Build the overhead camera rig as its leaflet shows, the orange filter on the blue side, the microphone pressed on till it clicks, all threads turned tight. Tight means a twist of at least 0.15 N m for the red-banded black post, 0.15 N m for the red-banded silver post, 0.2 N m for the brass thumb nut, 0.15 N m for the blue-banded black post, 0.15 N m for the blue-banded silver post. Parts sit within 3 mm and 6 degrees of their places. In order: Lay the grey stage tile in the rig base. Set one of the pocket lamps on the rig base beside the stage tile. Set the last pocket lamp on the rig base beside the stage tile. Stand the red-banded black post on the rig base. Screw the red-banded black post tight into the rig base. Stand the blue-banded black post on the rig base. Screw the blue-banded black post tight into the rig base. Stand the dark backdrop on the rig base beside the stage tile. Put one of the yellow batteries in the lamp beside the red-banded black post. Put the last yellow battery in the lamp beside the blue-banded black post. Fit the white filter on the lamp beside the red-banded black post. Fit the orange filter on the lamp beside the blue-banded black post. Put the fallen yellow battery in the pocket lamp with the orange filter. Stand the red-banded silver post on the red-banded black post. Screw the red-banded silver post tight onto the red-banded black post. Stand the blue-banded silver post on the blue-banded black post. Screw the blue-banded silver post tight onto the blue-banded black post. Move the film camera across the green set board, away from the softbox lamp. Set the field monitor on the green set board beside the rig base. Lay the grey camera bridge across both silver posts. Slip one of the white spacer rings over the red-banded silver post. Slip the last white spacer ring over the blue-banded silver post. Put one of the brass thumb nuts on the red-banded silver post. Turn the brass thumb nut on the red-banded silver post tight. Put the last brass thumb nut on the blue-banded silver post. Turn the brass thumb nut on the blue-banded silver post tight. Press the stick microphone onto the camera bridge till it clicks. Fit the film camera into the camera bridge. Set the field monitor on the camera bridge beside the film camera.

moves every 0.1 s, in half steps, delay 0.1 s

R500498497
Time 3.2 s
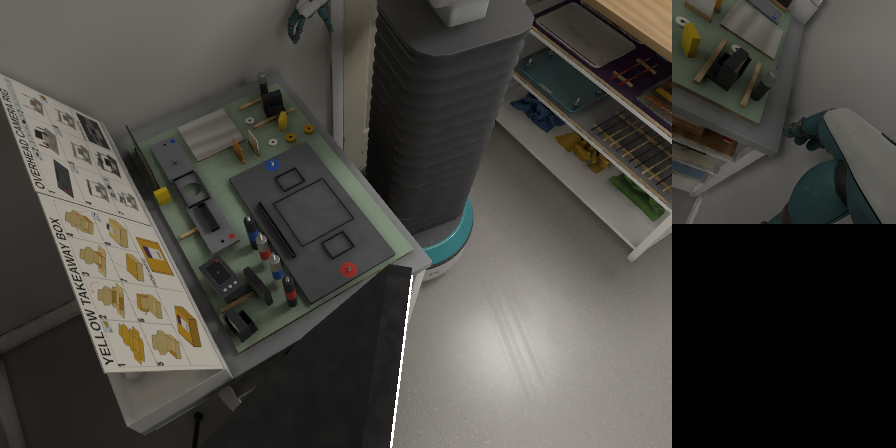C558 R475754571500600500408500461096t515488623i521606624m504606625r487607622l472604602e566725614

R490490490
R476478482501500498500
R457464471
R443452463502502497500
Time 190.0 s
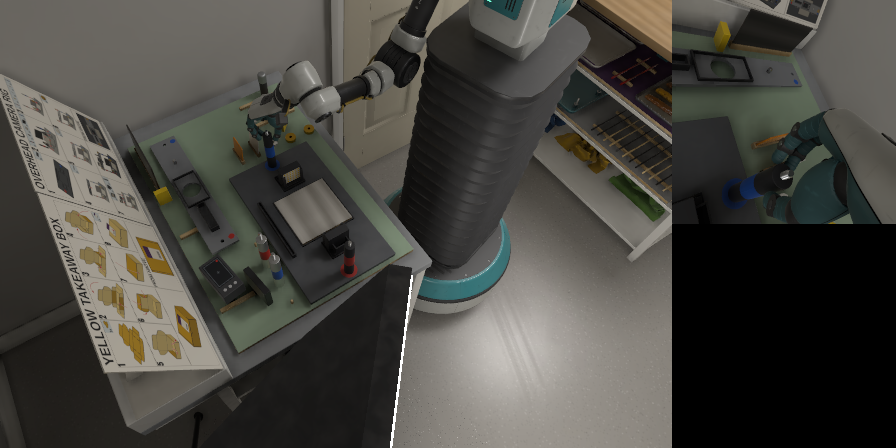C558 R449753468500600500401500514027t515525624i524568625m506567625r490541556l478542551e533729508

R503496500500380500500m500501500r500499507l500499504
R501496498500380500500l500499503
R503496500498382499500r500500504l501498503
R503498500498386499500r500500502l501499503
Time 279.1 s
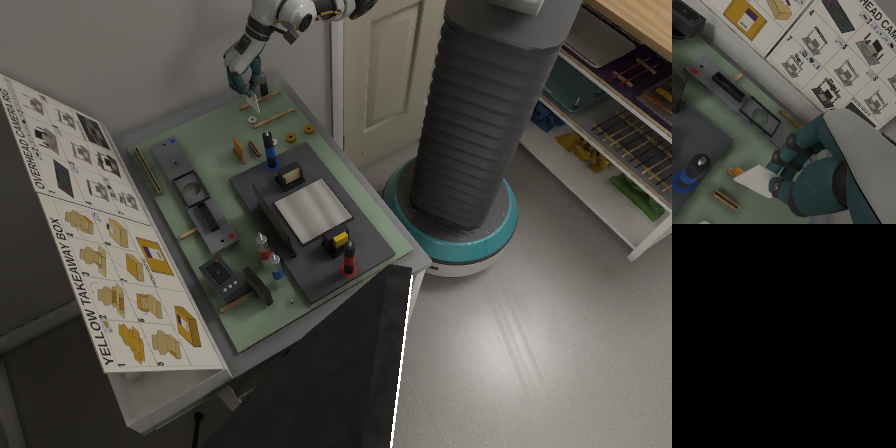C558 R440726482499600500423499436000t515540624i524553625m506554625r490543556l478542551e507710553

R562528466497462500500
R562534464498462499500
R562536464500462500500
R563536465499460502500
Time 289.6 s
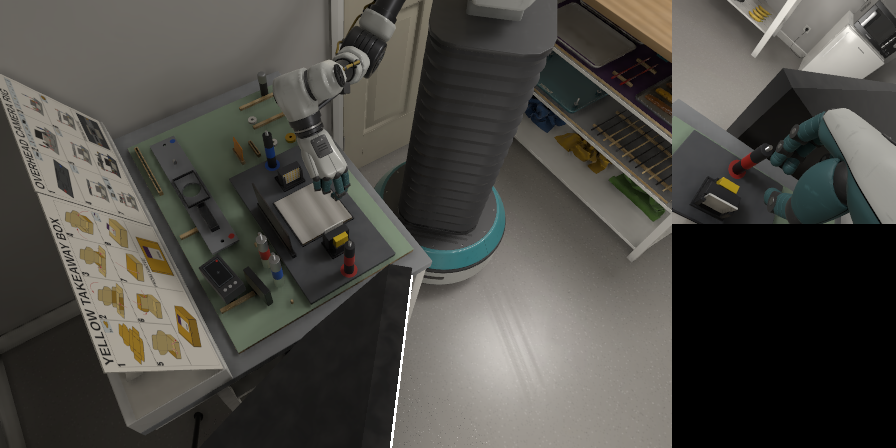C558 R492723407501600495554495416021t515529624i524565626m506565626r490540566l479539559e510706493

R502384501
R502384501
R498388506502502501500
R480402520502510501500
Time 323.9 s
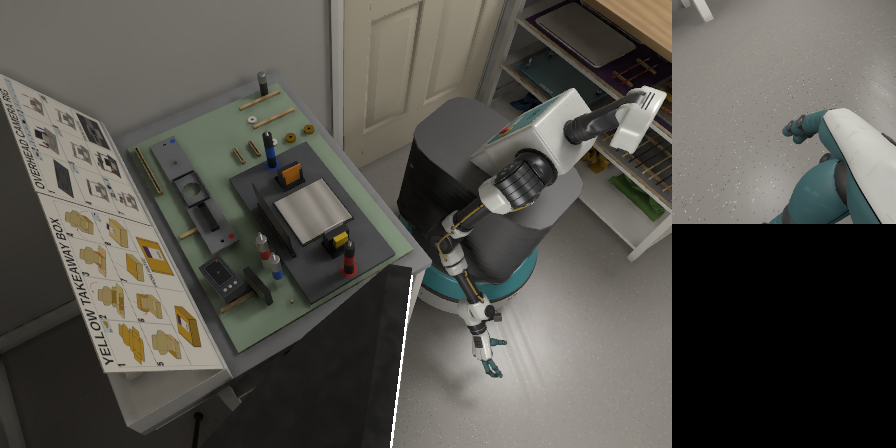C558 R637950381571568482467509406096t515488623i524606624m506606625r490540566l479539560e581852452

R447526498499514539500
R449526505503514540500
R450526510507512538500
R454526515511510536500
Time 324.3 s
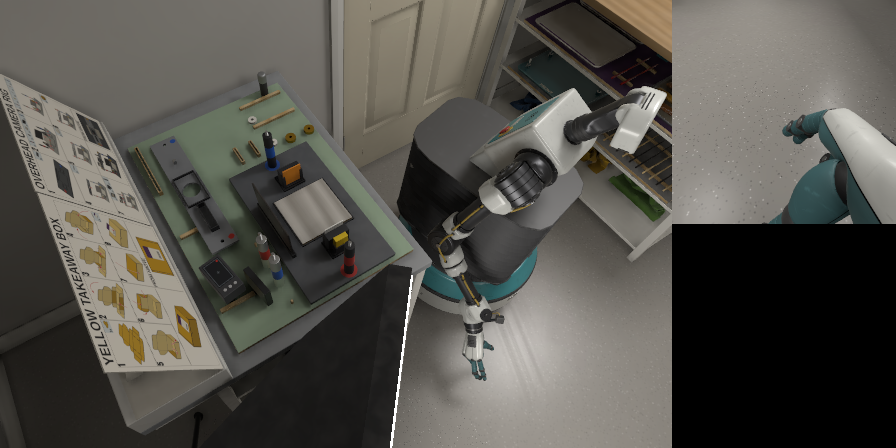C558 R625956380548584474456497410096t515488623i524606624m506606625r490540566l479539560e581853451

R455522521514508535500
R459520525516506532500
R463518527519504529500
R468516526518504526500
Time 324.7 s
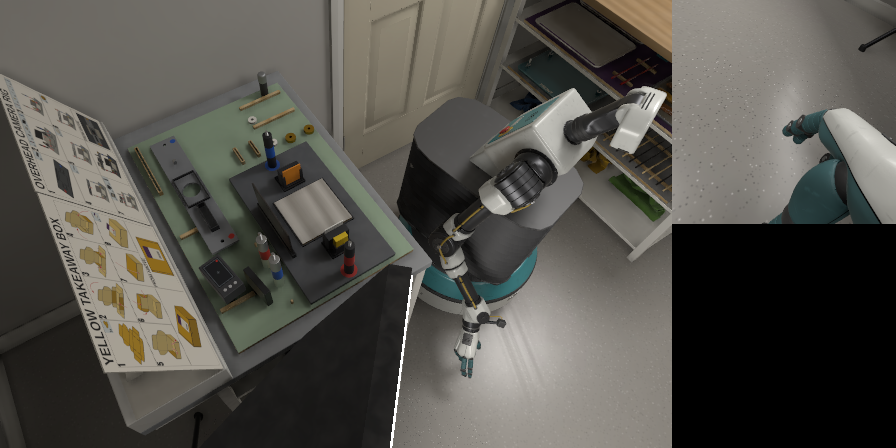C558 R615962384525595480452494413096t515488623i524606624m506606625r490540566l479539560e582853450

R472512524518504523500
R477510525516502519500
R481508523515502516500
R483506522512502514500
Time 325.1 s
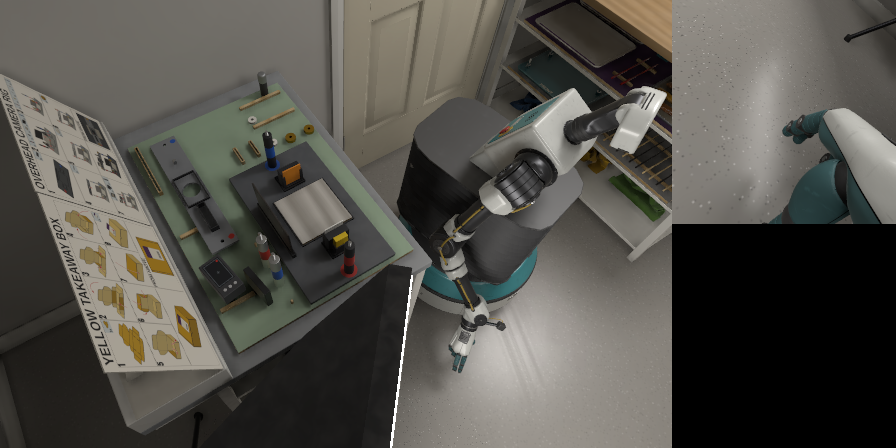C558 R609966390509599491450497413096t515488623i524606624m506606625r490540566l479539560e582853449

R488502516510500510500
R490500513508500506500
R494500508506500505500
R496498505
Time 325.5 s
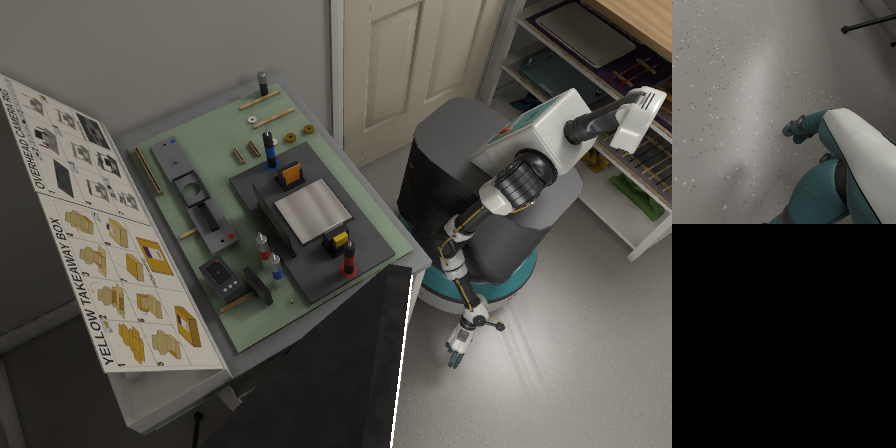C558 R606967394501600499450500413096t515488623i524606624m506606625r490540566l479539560e582853449

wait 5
R500498500
hold
hold
R500496500
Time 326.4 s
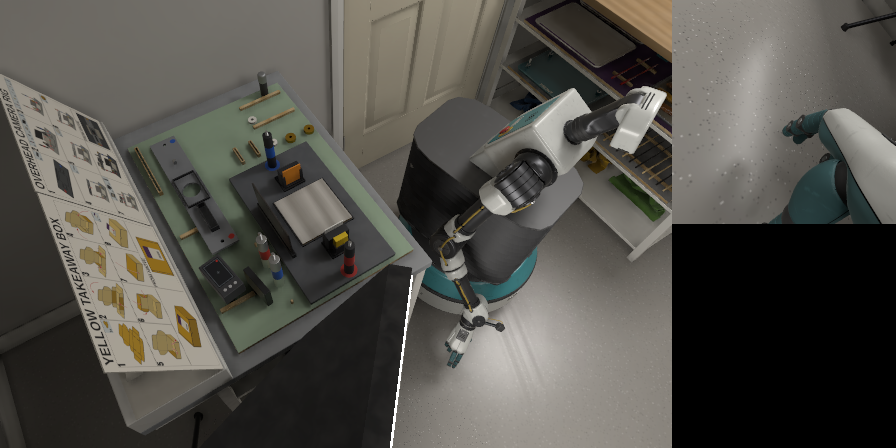C558 R605967394500600500450500413096t515488623i524606624m506606625r490540566l479539560e582853449

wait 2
R501510508504500498500t500511501i500484501m500488500
R505524516505500496500
R509530522508500496500t500513501m500488500
R510526520508500496500t500505500m500495500
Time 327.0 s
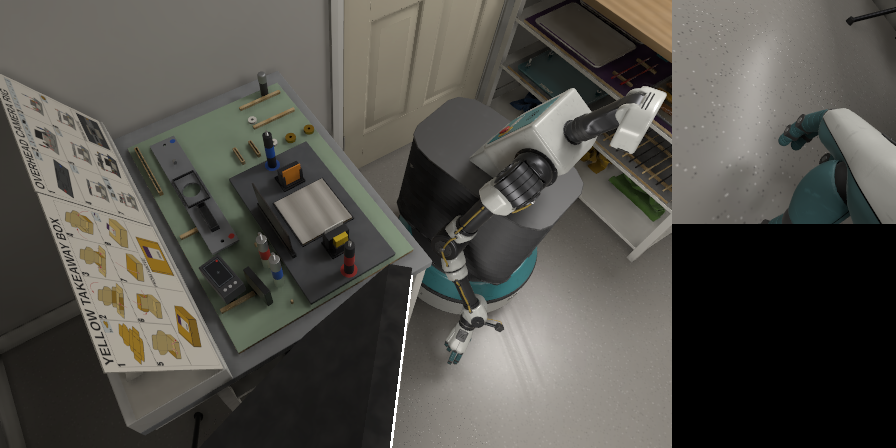C558 R606971396502600503450503413080t515498624i524591625m506595625r490540566l479539560e584854448

R506514512505500496500i500499500m500499500
Rt500506500i500497500m500497500r500500499
R500498500t500502500i500499500r499500500
Rt500507500i500497500m500496500r500500499l500500499
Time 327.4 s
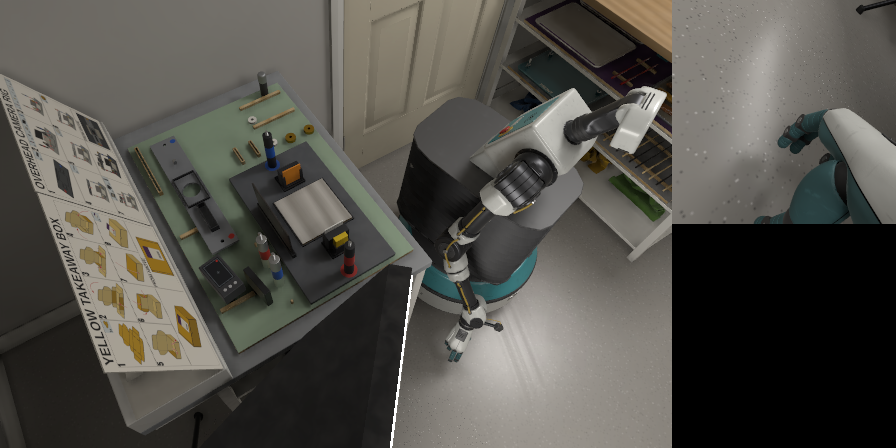C558 R607974399504600506450507414070t515505624i524588625m506591625r490540566l479539560e587855447

Rt500499500i500501500m500499500r500500501l501500500
Rl500500501 B499500497
Ri500502500l500500501 B497501489
B494503476
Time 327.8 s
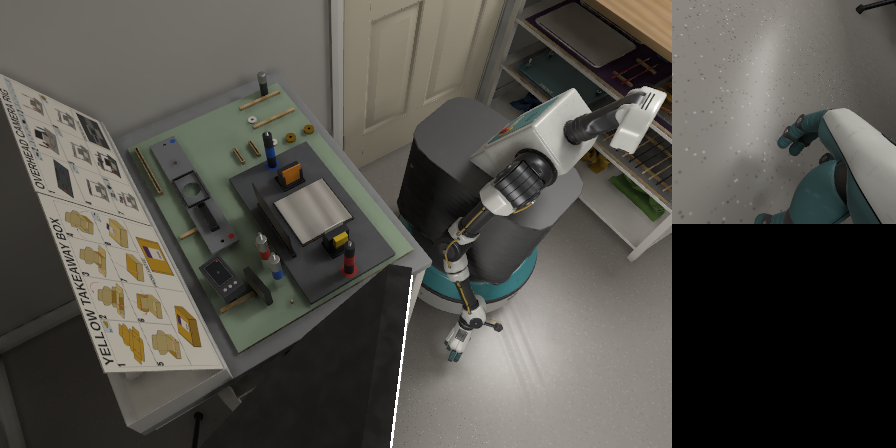C558 R606974399504600506450507414069t515505624i524588625m506589625r490540567l479539560e587855447

Rr500500499 B491505463
B487506451
B485507441
B483508432
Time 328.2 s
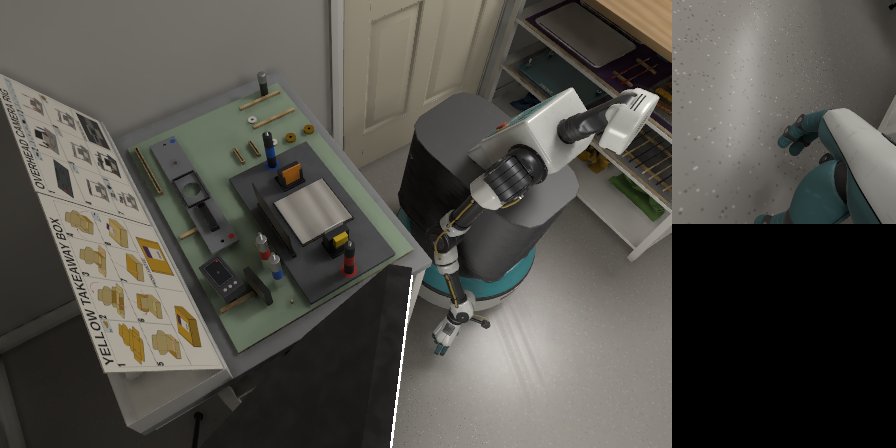C558 R593974406504600506440507420070t515504624i524589625m506589625r490540566l479539560e580855454

B482510425
B480510421
B479511418
B480510418
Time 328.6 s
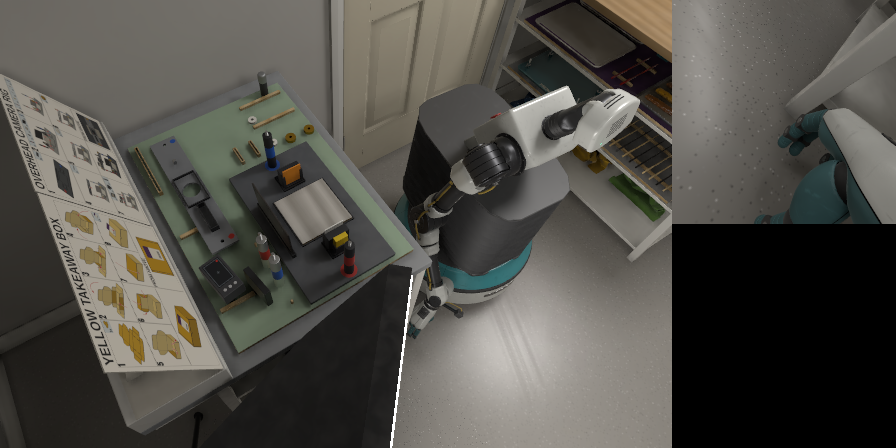C558 R571974422505600505425507435070t515504624i524589625m506589625r490540566l479539560e569855472

B481510422
B482510425
B483509432
B485507441
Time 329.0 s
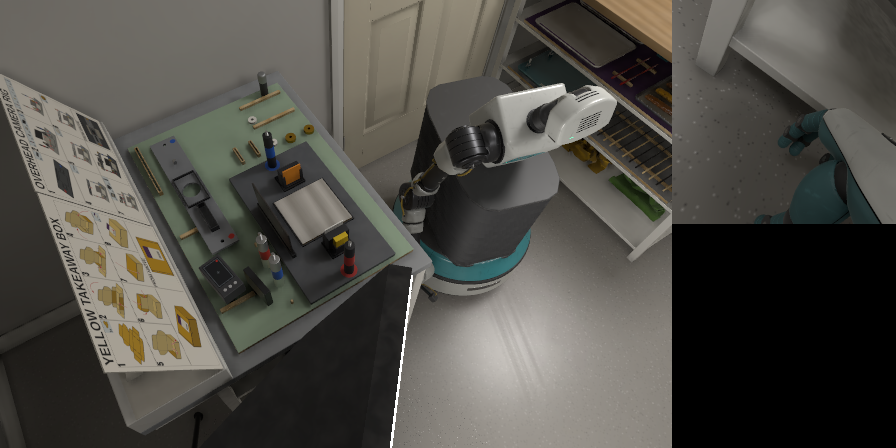C558 R552974444506600503412507453070t515504624i524589625m506589625r490540566l479539560e561855493

B488506451
B491504463
B494503476
B497501489
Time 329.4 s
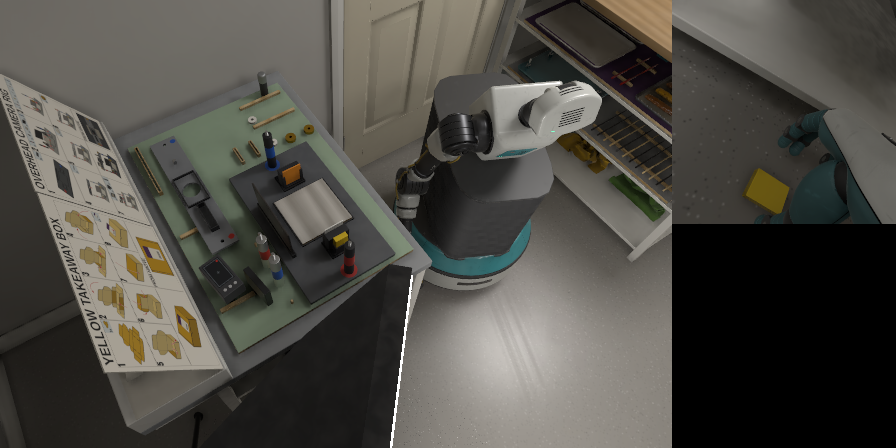C558 R543974458507600502407507465070t515504624i524589625m506589625r490540566l479539560e558855508

hold
hold
Rt500505500i500495500m500495500 B500500500
R500500503
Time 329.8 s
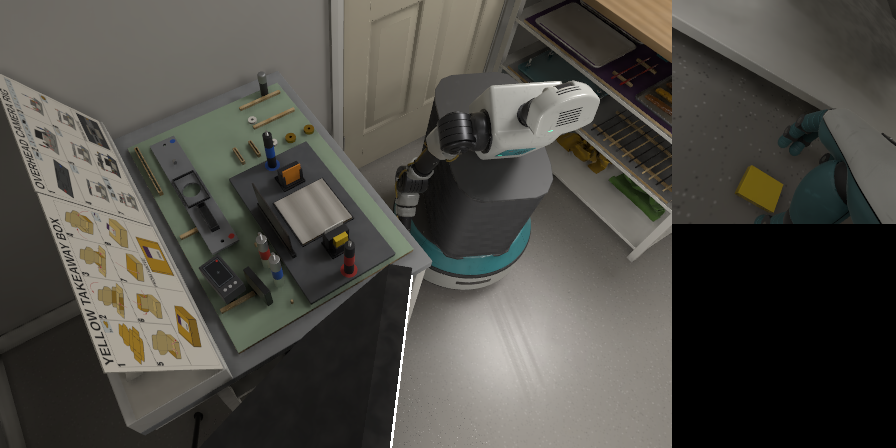C558 R542974460507600502406507466069t515504624i524589625m506589625r490540566l479539560e558855510

R500504503t500505500i500495500m500495500
R500508503t500504500i500496500m500496500
R500510503501500498500i500498500m500499500l500500499
R499510504t500509499i500495500m500495499r500500498l500500498
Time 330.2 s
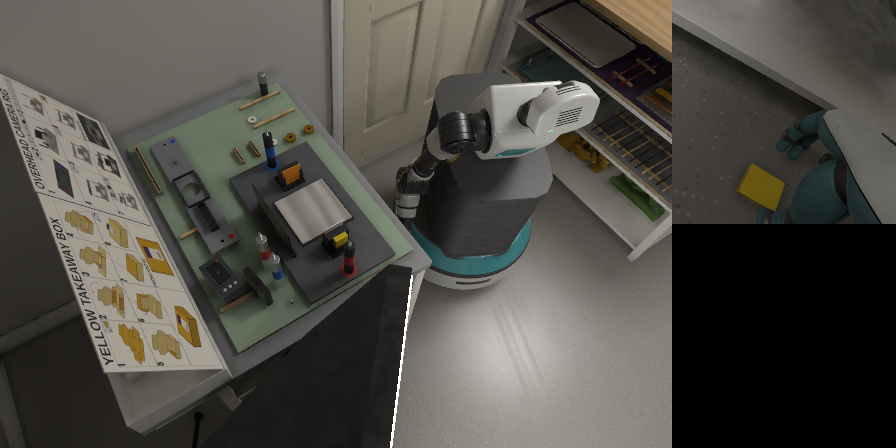C558 R542976460507600502406507466057t515510624i524582625m506582625r490540566l479539560e558856509

R500508503t500502500i500498500m500498500r499500500l501500500
R500508503t500499500i500501500m500500501r500500501l500500501
R500508503i500502500m500502500l500500501
R499508502m500501500
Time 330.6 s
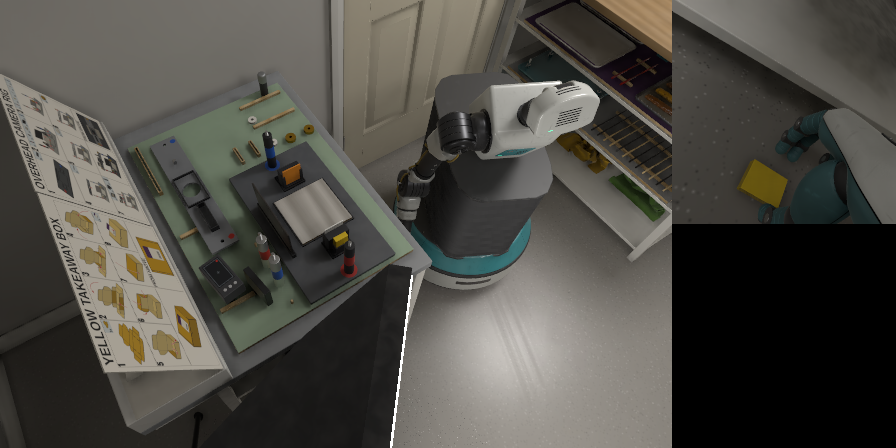C558 R542978461507600503406508466053t515513624i524581625m506581626r490540566l479539560e559856506

R502508501
R500510503
R500510503
R502508501500500497500
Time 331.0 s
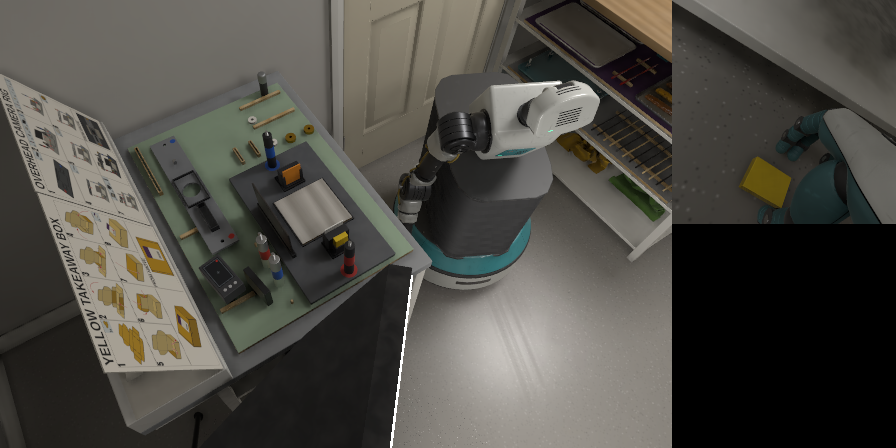C558 R542981461507600503406508466054t515512624i524581625m506582625r490540566l478539560e560857503

R502508501
R500508500
R500508500
R500508500
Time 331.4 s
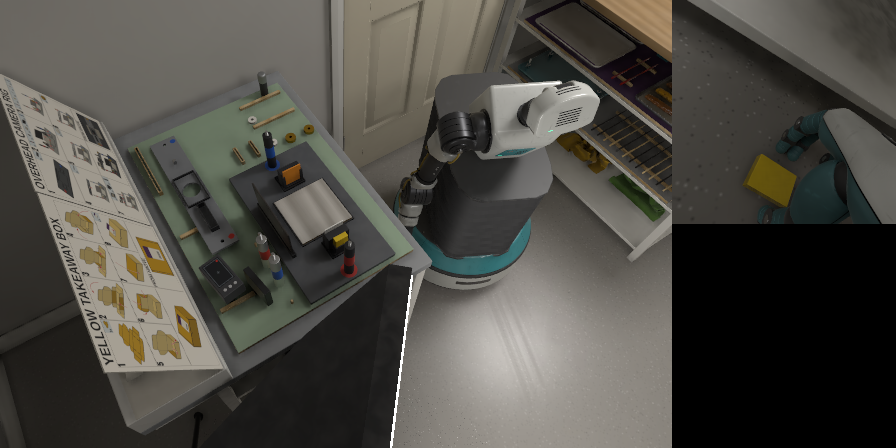C558 R542983461509600503407509466054t515512624i524581625m506582625r490540566l478539560e561858499

R500510500
R500508500
R500504500
hold
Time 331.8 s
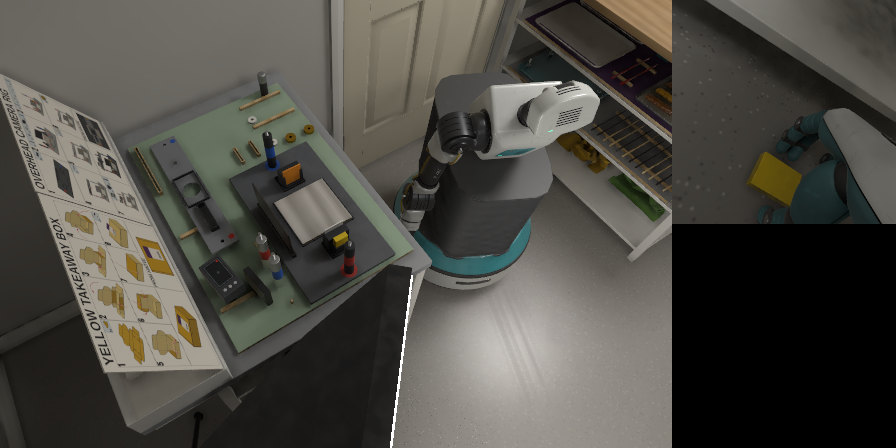C558 R542986461509600503407509465054t515512624i524581625m506581625r490540566l478539560e563858494

R502496501
hold
hold
R500496500
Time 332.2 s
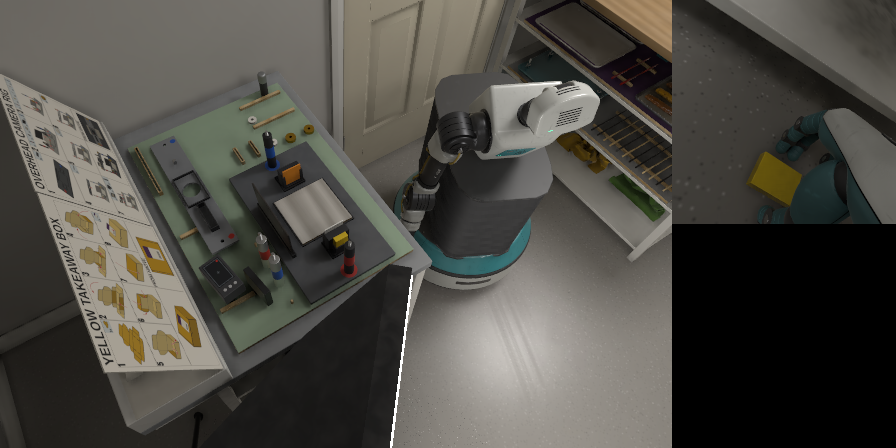C558 R542985461509600503407509465054t515512624i524581625m506581625r490540566l478539560e563858493

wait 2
Rt500505500i500495500m500495500
hold
Rt500505500i500495500m500495500
Rt500504500i500495500m500495500
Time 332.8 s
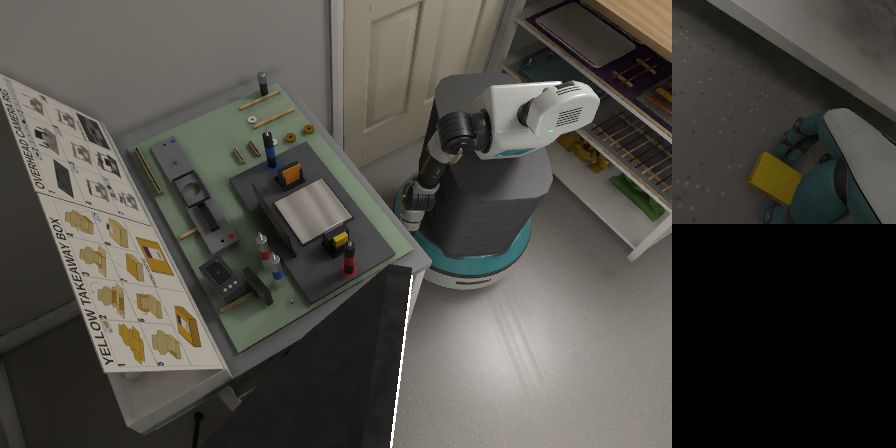C558 R542985461509600503407509466046t515516624i524577625m506577625r490540566l478539560e563858494

Rt500504500i500495500m500495500
Rt500504500i500495500m500495500
Rt500504500i500495500m500495500
Rt500504500i500495500m500495500
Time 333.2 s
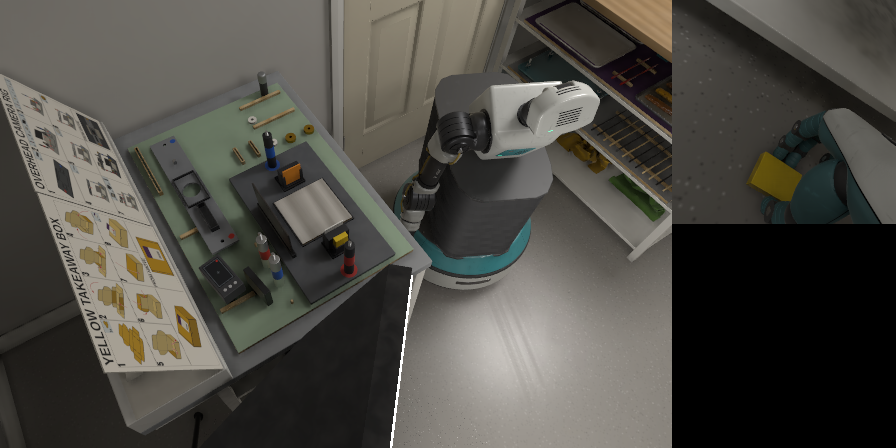C558 R542985461509600503407509466035t515521624i524571625m506571625r490540566l478539560e563858494

Rt500499500i500495500m500495500
Rt500505499i500498499m500498499
Rt501514497i499496499m500496498r500500497l500500498
Rt502523494i499493498m500493497l501500497
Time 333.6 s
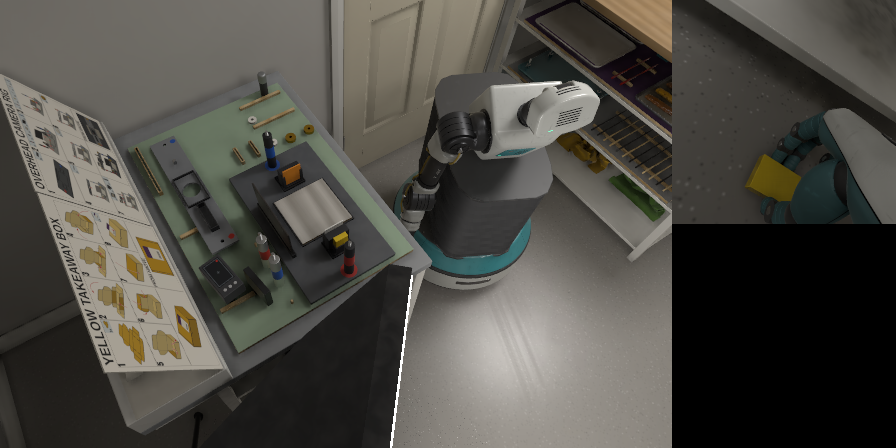C558 R542985461509600503407509466032t515521624i524568625m506568625r490540566l478539560e563858494

Ri499491498m499491497r500500497
Rt502521494i499489497m499489496r500500497l501501497
Rt502521495r500500497
Rr500500497l500500498
